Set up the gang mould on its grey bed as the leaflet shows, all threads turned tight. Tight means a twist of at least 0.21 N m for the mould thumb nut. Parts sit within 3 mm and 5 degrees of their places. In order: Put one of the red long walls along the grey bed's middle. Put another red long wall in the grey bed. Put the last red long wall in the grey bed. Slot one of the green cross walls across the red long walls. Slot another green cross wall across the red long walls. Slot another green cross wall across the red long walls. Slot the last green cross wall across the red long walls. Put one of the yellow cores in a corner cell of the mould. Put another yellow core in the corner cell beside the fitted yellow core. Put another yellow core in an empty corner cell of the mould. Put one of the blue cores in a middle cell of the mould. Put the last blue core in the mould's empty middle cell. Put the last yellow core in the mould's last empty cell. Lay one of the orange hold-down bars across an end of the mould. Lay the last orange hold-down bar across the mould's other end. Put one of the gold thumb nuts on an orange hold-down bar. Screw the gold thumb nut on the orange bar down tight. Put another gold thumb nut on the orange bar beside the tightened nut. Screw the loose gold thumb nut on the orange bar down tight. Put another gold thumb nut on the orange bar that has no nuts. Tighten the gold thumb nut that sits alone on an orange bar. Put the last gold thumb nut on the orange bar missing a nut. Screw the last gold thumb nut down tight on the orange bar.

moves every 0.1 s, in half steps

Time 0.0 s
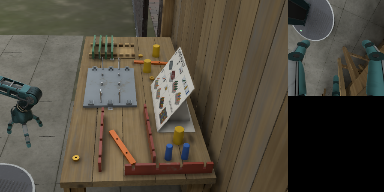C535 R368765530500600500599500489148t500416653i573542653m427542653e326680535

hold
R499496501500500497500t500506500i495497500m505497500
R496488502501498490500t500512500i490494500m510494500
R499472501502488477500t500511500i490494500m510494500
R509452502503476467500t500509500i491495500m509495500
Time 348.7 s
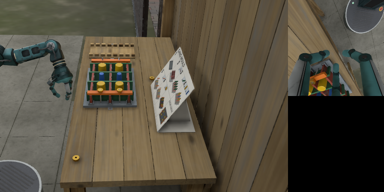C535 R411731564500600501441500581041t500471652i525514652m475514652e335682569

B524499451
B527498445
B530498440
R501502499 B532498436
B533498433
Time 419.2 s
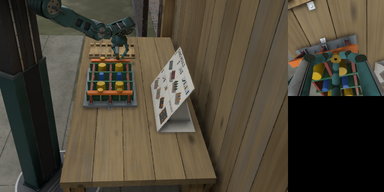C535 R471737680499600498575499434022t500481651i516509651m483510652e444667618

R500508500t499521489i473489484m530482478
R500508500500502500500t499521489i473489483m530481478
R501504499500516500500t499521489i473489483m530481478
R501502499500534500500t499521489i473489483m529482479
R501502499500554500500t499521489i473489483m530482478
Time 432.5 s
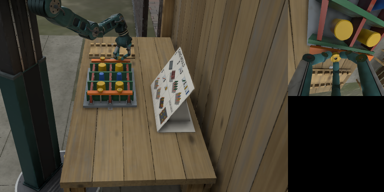C535 R471738680476597507406475525025t500478652i517510651m482510652e435669623

R498500496499614501500t500507497i494496497m508495495
R498500496499614501500t500508497i493495497m510494495
R497500497499614501500t500509496i491495496m511493494
R497500497499616501500m511493494
R497500497499616501500m511492494
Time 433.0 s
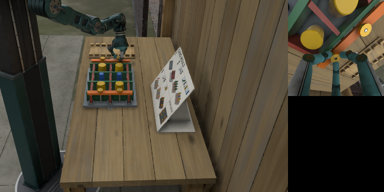C535 R471738680494597525478475594024t500479651i517510651m482510652e438664626

R497500497499614501500m511492494
R496500499499614501500
R496500499499614501500m511492494
R497498500500614500500i492494496m511492494
R497498500500614500500i492494496m511492494
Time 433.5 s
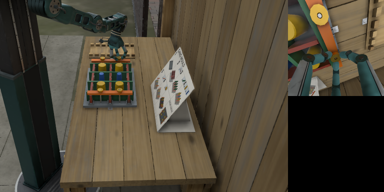C535 R471738680518597516572476565024t500479651i517510651m482510652e440661627

R496500502500616500500m511492494
R497500503501616501500m511492494
R499498501501616501500i492494495m511492494
R500498503500616500500i492494495m511492494
R500500503500616500500i491494495m510492494
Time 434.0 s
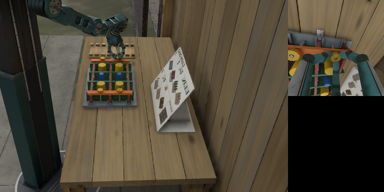C535 R471738680522597491591476467024t500479651i518510651m483510651e439665624

R500498503501616499500i491494496m510492495
R501498501501614499500i492494496m510492494
R503498503501614499500i492494496m509492494
R503498503501612499500t500509496i492493496m509492495
R503498503503596497500i492493496m509492495
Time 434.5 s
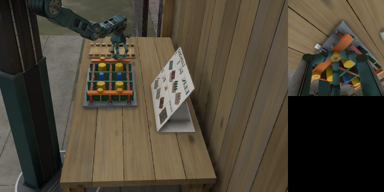C535 R471738680502597476517476405024t500479651i518510651m483510651e438669621

R501498501503570497500i492493496m509492495
R501498501500538497500i492493496m509492495
R501498501500514497500i492493496m509492495
Rt500510496i493493496m509492495
Ri493493496m509491494
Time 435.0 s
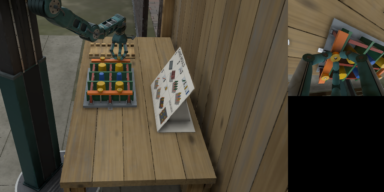C535 R471738680497597476493476403024t500479651i517510651m483510651e437671620

Rt500507498i497496499m505494497
Ri497496499m505494497
Ri497495499m505494497
R501498501t500507497i497495498m505493497
Ri497495498m505493497
Ri497495498m506493497
Ri497495498m506493496
Ri497495498m506493496
R501498501500496500500t500503498i498498499m503496498
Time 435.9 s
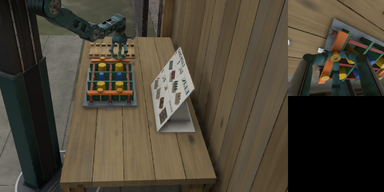C535 R471738680498597476493476403025t500479652i518510652m482510652e436671621

R500498503500490500500t500499500i499500500m500500501
R499498501500472500500i501501500m499500500
R499498501500450500500t500498500i502501500m499501500
R497500500500426500500t500498500m498501499
R497500497500402500500t500497500i502501500m498501500
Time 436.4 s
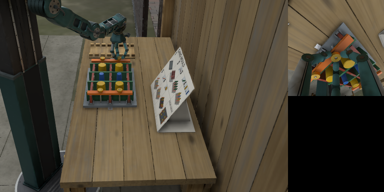C535 R471737680509597477537476410030t500476652i520511652m480511652e437670621

R497498497500388500500t500496500i504502500m495503500
R498498496501384501500t500496500i504502500
R498500496501386501500i504502500
R500500497500386500500t500498501m498501500
R500498497500384500500
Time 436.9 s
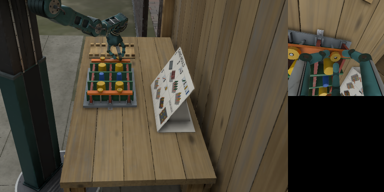C535 R471737680524597498597476490040t500472652i524514652m476514652e439665624

R500498497500384500500
R500500497500384500500
R500500497500384500500
R501498496500384500500
R501498499500384500500
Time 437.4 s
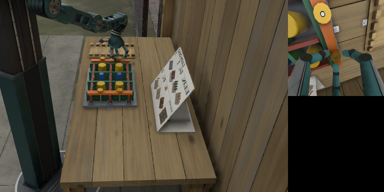C535 R471737679513597521553476581041t500471653i525514652m475514652e440661627

R503500500500384500500
R501500501500384500500
R500500500501384499500
R501500501501384499500
R503500500500386500500
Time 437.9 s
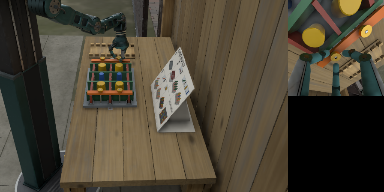C535 R471737680488597522453475585041t500471653i525514652m475514652e438664626

R501498501500384500500
R501500501501384499500
R500500503501384499500
R500500503501384499500
R500500503501384499500
